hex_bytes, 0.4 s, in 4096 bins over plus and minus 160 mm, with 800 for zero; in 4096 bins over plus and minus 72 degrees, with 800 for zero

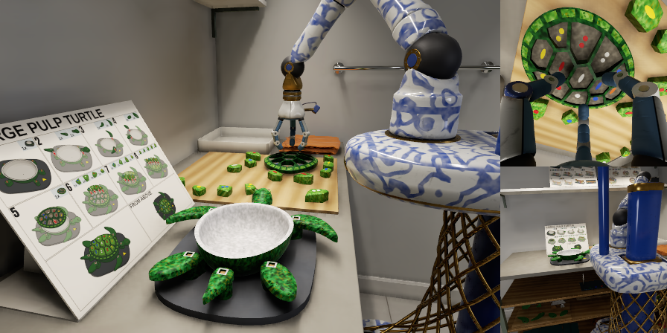R 136 265 1112, 0 100 0, -22 0 -98, 59, tips 0 -38 147, 32 19 147, -33 19 147. Base. Camera 1149, 0 29 96, 100 1 0

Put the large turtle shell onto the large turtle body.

7F47EF8C37FC80E80D956800800800800800800800800800800800800
